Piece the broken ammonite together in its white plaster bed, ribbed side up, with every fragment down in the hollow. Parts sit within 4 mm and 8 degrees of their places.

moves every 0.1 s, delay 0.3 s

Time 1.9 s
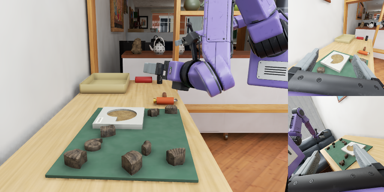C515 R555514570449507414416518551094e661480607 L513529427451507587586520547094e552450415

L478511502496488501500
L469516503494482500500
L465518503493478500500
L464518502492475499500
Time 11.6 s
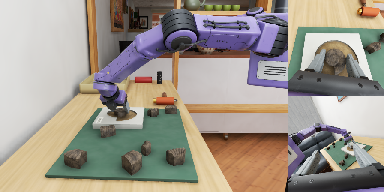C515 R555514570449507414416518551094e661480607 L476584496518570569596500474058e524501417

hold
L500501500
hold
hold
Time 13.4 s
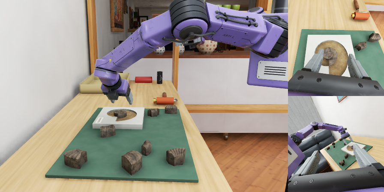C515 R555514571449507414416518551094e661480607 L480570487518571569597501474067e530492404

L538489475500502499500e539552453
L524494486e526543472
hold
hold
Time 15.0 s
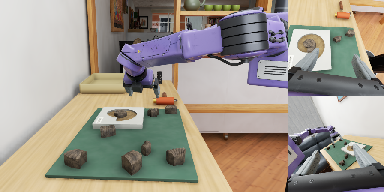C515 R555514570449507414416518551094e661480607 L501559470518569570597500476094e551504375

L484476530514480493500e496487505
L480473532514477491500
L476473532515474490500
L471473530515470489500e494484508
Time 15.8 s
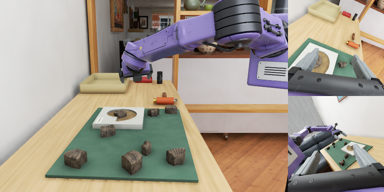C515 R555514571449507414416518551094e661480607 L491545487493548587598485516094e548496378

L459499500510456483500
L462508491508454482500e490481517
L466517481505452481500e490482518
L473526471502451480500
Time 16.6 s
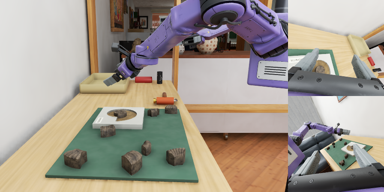C515 R555514570449507414416518551094e661480607 L468545487435545561538450578094e543484387

L514529429490453487500e495499508
L522525427489455487500e497500504
L530521429488457488500e498501501
L537517433487459488500e498502501
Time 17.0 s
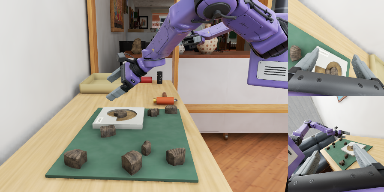C515 R555514571449507414416518551094e661480607 L467556470423560520485453587094e540481392

L543514438487461487500e498503501
L547510444487464487500e498503501
L549507451488467487500e499503499
L548505458489471488500e499502500
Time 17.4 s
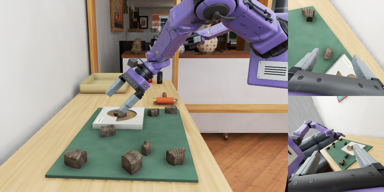C515 R555514570449507414416518551094e661480607 L476563448432570478443467575094e540482393

L546502465490474489500e499502500
L543500472491477490500e499502501
L538499478492480491500e498502502
L532498484493484493500e498503501
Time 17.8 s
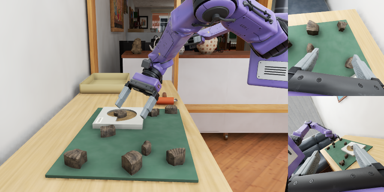C515 R555514570449507414416518551094e661480607 L490565433454573449417485554094e539483392

L525498488495488494500e499501501
L518499492497492496500e500500500
L510499495498495497500
hold
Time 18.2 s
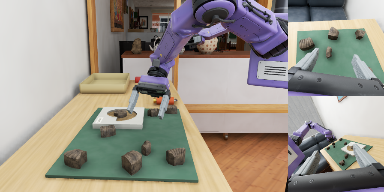C515 R555514570449507414416518551094e661480607 L502565426472571436407496536094e539483392

hold
hold
L499511495500500500460
L497522489500500500460
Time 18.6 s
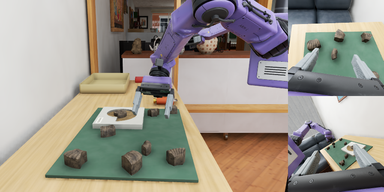C515 R555514570449507414416518551094e661480607 L505564425478571433405500531094e539483392

L496534483500500500462
L494540480
L495540480
L495536482
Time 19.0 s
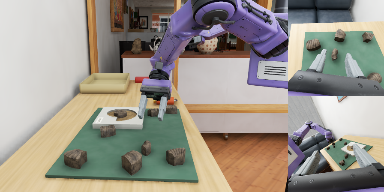C515 R555514571449507414416518551094e661480607 L505568423479571433405500531054e539484392

L496529486
L497523489
L498514493
hold
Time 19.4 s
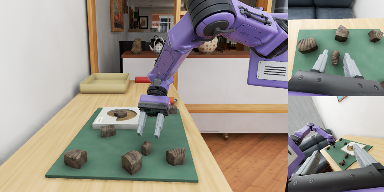C515 R555514570449507414416518551094e661480607 L503580417479571432405501530045e538491391

L500503499
hold
hold
L500500500500500500460
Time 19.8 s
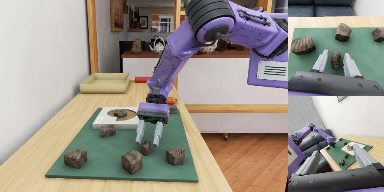C515 R555514570449507414416518551094e661480607 L503585415479571432405500531045e537493390

L500499500500500500460
L500499500500500500460
hold
hold
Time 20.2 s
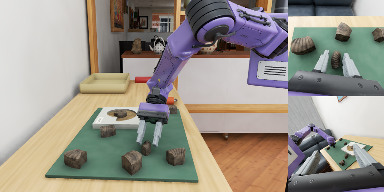C515 R555514570449507414416518551094e661480607 L503585415478571433405500531026e537494390

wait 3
L500489500
L501477500
L500461500500503500500
L499449501500507500500
L494442508499516500500
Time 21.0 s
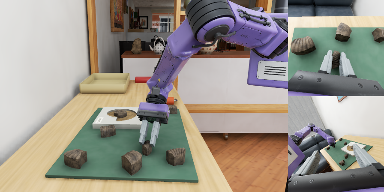C515 R555514570449507414416518551094e661480607 L503584415479571433405500531024e538493390

L488443518499525500500
L479456532499534500500
L472473544499539500500
L469488552499542500500
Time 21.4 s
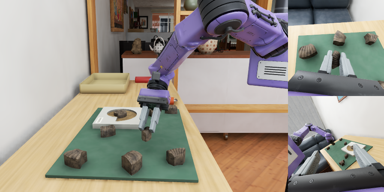C515 R555514570449507414416518551094e661480607 L502571415474571435407500537024e544489384

L467496556500544500500
L468499558500546501500
L469499558501546500500
L471500558501547500500
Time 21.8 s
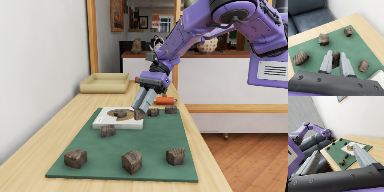C515 R555514570449507414416518551094e661480607 L495560427452571448427501569024e546484384

L472500558501547500500
L472500558501547501500
L473500558501546501500
L473500560501545500500
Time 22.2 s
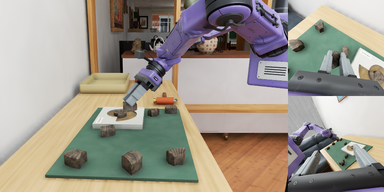C515 R555514570449507414416518551094e661480607 L485559444434571476468501595024e545486384

L474500561501545500500
L473500563501543500500
L473502563501541500500
L475512559501534500500
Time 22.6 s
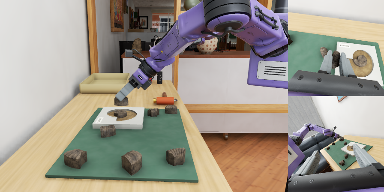C515 R555514570449507414416518551094e661480607 L477560462430571510516501599024e544488384

L478525550502526500500
L485537535502516500500
L492544519
L498543507
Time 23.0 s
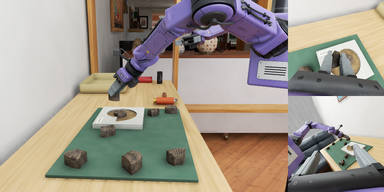C515 R555514570449507414416518552094e661480607 L468561481442572539556501583024e538484394

L500536501
L500524499
L500513499500500500500
hold
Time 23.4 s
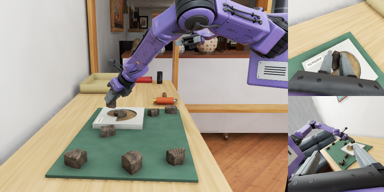C515 R555514571449507414416518552094e661480607 L465572490448571547568500574024e531488403

hold
hold
hold
L501501500500497500500
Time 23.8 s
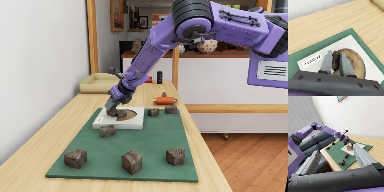C515 R555514571449507414416518551094e661480607 L465578490448571548568500574024e530492404

L503501500500493500500
L505502500500488500500
L505502499501487500500
L503503499
L502505499
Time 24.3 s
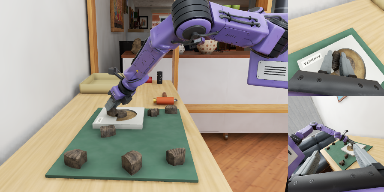C515 R555514570449507414416518551094e661480607 L465579489447571546566500575024e530493404

L501506500500498500500
L501507500
L500505500
L500504500
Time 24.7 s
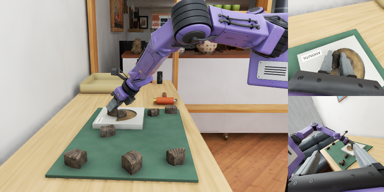C515 R555514570449507414416518551094e661480607 L466580489442571541557500582024e529496404

hold
hold
hold
L500500500500500500510
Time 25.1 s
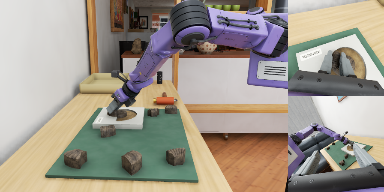C515 R555514570449507414416518551094e661480607 L466582489442571540556500583024e529496404

L500500500500500500509
hold
hold
hold
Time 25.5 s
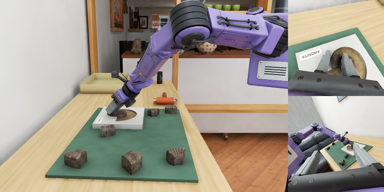C515 R555514570449507414416518551094e661480607 L466582489442571540556500583034e529497404

L503490499
L508478497
L519469499498495496500
L532468502494488490519
L544476506491481483500
L551486510489475478500
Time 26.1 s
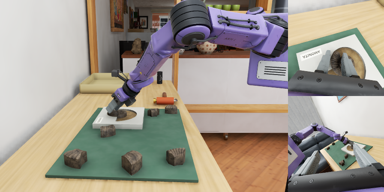C515 R555514571449507414416518551094e661480607 L467580489442571540556500583033e529496403

L554496512489472474500
L555501513490470472500
L555503515492470471500
L556504516495470470500
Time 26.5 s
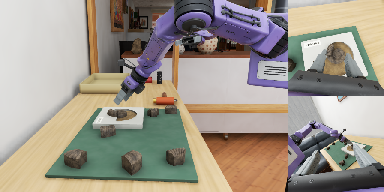C515 R555514570449507414416518551094e661480607 L478571490447580526543499590052e530487406

L556504518497471471500
L554505519499472472500
L546509517501476476500
L535514514502481481500
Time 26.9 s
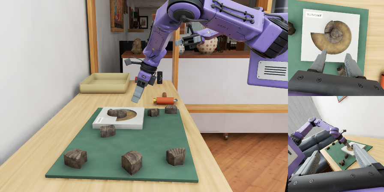C515 R555514570449507414416518551094e661480607 L494572494468595505512499599052e528482419

L521514509502487487500
hold
hold
hold
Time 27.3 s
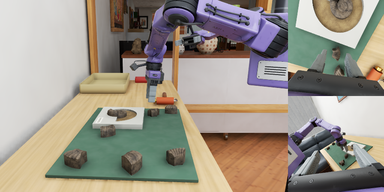C515 R555514571449507414416518551094e661480607 L509574500493600499484500599052e526484425

hold
L500500500
L500501500
L500511500
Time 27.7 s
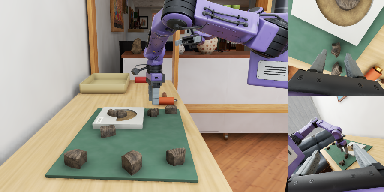C515 R555514571449507414416518551094e661480607 L512576501500600500478500598052e525487426

L500523500500501500500
L500531500
L500531500
L500522500
hold
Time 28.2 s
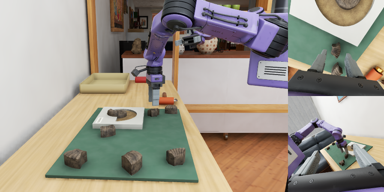C515 R555514570449507414416518551094e661480607 L512579501500600500479500598052e525488426

L500505500
hold
hold
L500500500500500500460
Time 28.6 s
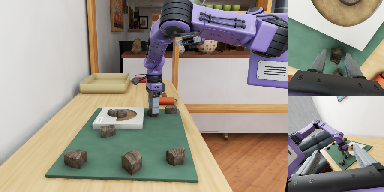C515 R555514571449507414416518551094e661480607 L511587501500600500479500598052e524492428

L500500500500500500460
L500499500500500500463
hold
hold
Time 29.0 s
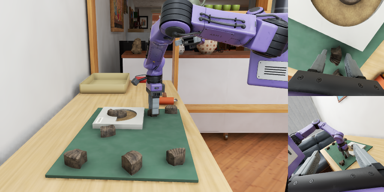C515 R555514571449507414416518551094e661480607 L511587501500600500479500598037e524492428

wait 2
L500489500
L500476500500499500500
L500458500500496500500
L498446500500492500500
L487442499500482500500
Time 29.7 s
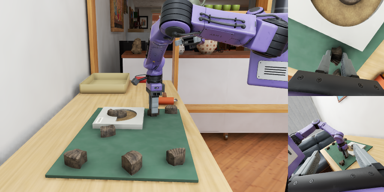C515 R555514570449507414416518551094e661480607 L511587501500600500479500598031e524492428

L473447498500473500500
L457463497500464500500
L445479497500459500500
L439492496500457500500
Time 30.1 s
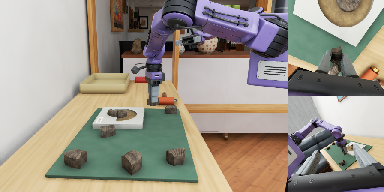C515 R555514570449507414416518551094e661480607 L510573501500600500472500596031e526485425

L436498496500456500500
L435499496500456500500
L434501495500458501500
L435509495500463501500
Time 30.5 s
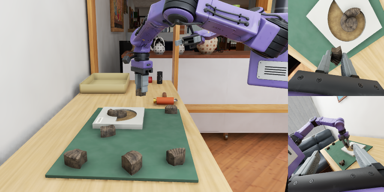C515 R555514570449507414416518551094e661480607 L496563500500600500436500577031e526484426

L440519496500470501500
L456533497500480501500
L474542498
L488543499
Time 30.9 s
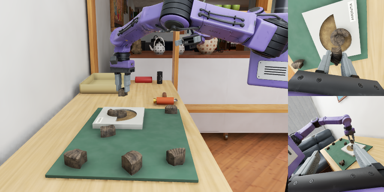C515 R555514570449507414416518552094e661480607 L476564499501600500409501541031e524488434

L496537499
L499525500
hold
hold
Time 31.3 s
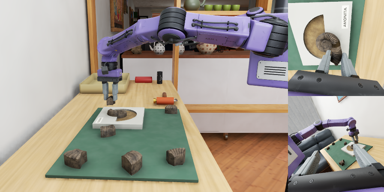C515 R555514571449507414416518552094e661480607 L464575498500600500403500525031e523498443

hold
hold
L501500499500499500500
L501501498500495500500
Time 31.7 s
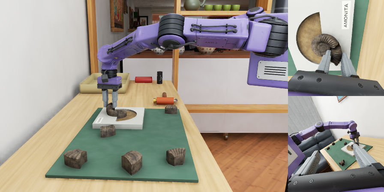C515 R555514571449507414416518551094e661480607 L464581498500600500403500525031e523501444

L502501496500490500500
L502502495500488500500
L502503496
L501505497500495500500
L501506499
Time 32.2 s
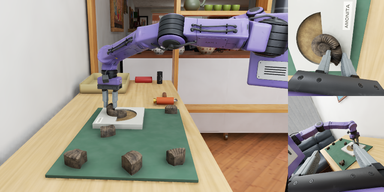C515 R555514571449507414416518551094e661480607 L464581498500600500402500521031e523501443

L500507499
L500506500
L500504500
L500502500
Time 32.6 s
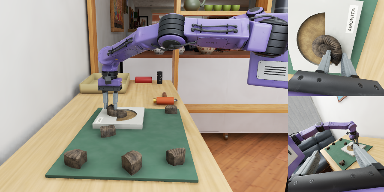C515 R555514570449507414416518551094e661480607 L465583497500600500401500513031e523502442

hold
hold
L500500500500500500510
L500500500500500500509
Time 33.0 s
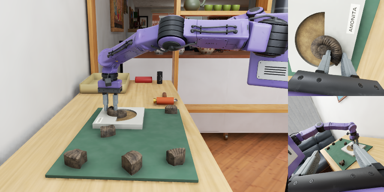C515 R555514570449507414416518551094e661480607 L465584497500600500401500513031e523503443

hold
hold
hold
L500491499
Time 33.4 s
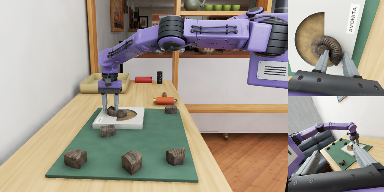C515 R555514570449507414416518551094e661480607 L465584497500600500401500513040e523503443

L500480498
L502469488500505500500
L504465474500511500516
L506470459500521500500
L507480447500529500500
L508490442500535499500
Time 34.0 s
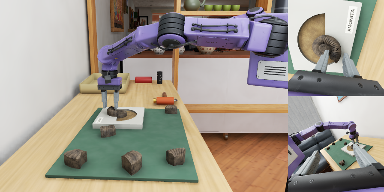C515 R555514571449507414416518551094e661480607 L465580496500600500401500514040e523500441

L509497440500539499500
L509500441499540499500
L508501442500540500500
L507502443499538500500
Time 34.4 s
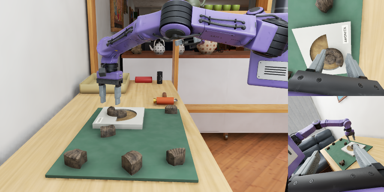C515 R555514570449507414416518551094e661480607 L466572482499600500408499539056e524493425

L506504445500534500500
L502508452499528499500
L497513461499522499500
L495513474499515500500
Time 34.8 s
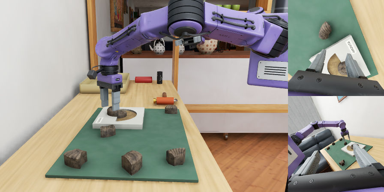C515 R555514571449507414416518551094e661480607 L469572464499600500432499574056e528492409

hold
hold
L499501498500501500500
hold
